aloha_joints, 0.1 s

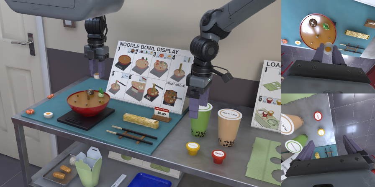R joints 86 63 -132 127 -52 -27 51, 268 -305 1079, 0 0 -100, -100 -7 0, 94. L joints 76 41 -111 114 -66 -22 -13, 347 186 1080, 0 0 -100, 10 -100 0, 30. Torso joints 717. Base. Camera -658 -633 1556, 78 47 -40, 52 -86 1
[1.318, 0.707, -1.937, 1.996, -1.155, -0.391, -0.230, 0.32, 1.500, 1.099, -2.299, 2.216, -0.908, -0.469, 0.896, 1.00, 0.717, 0.000, 0.000, 0.000]

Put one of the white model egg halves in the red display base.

[1.209, 0.656, -1.970, 1.869, -1.034, -0.453, -0.396, 0.00, 1.500, 1.100, -2.299, 2.217, -0.907, -0.468, 0.895, 1.00, 0.717, 0.000, 0.000, 0.000]
